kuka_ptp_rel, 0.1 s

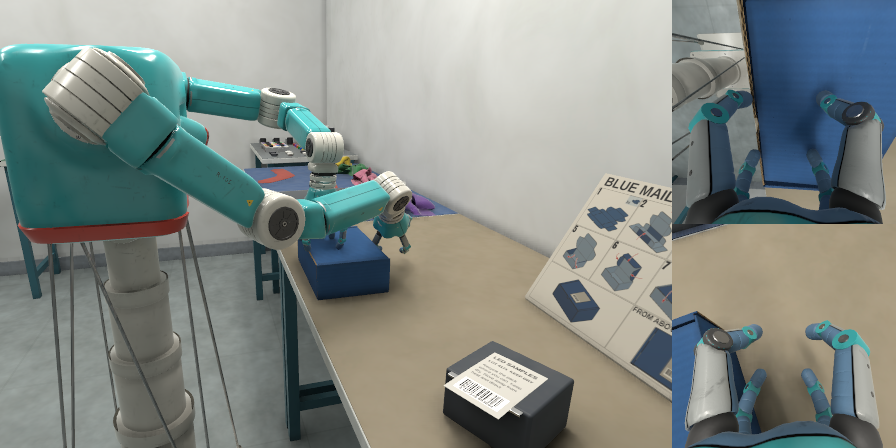R joints 48 -9 -3 52 33 -64 87, 594 48 867, 31 63 -71, 42 -76 -50, 65, tips 0 -39 123, 39 0 123, 0 39 123, -40 0 123. L joints 81 22 -86 89 86 -76 -53, 401 15 892, -6 0 -100, 72 69 -4, 90, tips 0 53 123, 52 0 124, 0 -51 124, -49 0 123. Torso joints 495. Base. Camera 166 -933 1229, 26 92 -29, 96 -28 0

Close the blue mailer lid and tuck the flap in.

R: PTP_REL {A1 0.10, A2 -0.02, A3 0.01, A4 0.03, A5 -0.04, A6 -0.08, A7 0.10}
R: GRIP(59.7)
R: SET_thumb({thumb_x 0.0, thumb_y 5.0, thumb_z 0.1})
R: SET_index({index_x -5.9, index_y 0.0, index_z 0.1})
R: SET_middle({middle_x 0.0, middle_y -5.1, middle_z 0.1})
R: SET_ring({ring_x 5.1, ring_y 0.0, ring_z 0.1})
L: PTP_REL {A1 0.22, A2 0.27, A3 0.21, A4 0.40, A5 0.20, A6 -0.23, A7 0.13}
L: GRIP(85.8)
L: SET_thumb({thumb_x 0.0, thumb_y -8.0, thumb_z 0.0})
L: SET_index({index_x -6.7, index_y 0.0, index_z 0.1})
L: SET_middle({middle_x 0.0, middle_y 5.3, middle_z 0.1})
L: SET_ring({ring_x 11.5, ring_y 0.0, ring_z 0.9})
